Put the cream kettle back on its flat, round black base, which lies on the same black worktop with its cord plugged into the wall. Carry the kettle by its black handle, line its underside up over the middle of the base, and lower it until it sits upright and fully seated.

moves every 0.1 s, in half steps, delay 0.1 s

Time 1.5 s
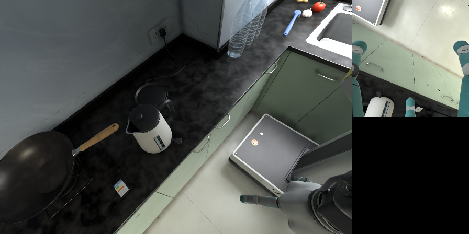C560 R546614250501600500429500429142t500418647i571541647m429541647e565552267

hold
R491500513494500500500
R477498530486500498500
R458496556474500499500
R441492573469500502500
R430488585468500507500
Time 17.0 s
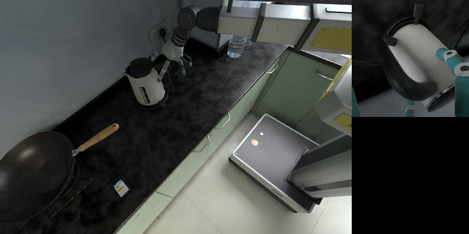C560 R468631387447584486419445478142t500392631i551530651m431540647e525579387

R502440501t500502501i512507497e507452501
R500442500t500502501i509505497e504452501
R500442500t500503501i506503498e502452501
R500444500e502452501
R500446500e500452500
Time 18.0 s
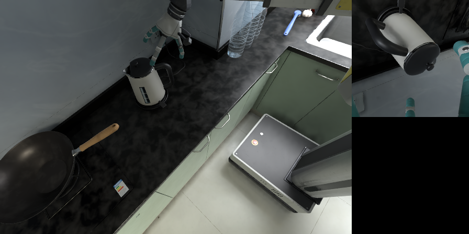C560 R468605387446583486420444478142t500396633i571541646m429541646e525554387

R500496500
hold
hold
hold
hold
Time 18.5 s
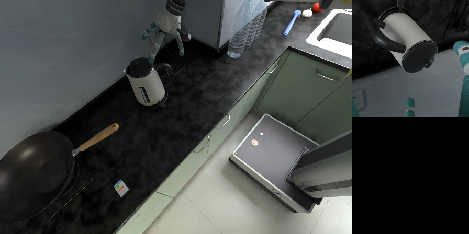C560 R468603387447584486419445478142t500396633i571541646m429541646e525551387

hold
hold
hold
hold
hold
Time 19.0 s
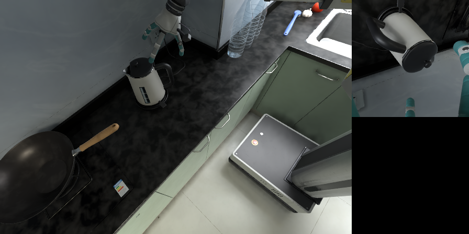C560 R468603387447584486419445478142t500396633i571541646m429541646e525551387

done
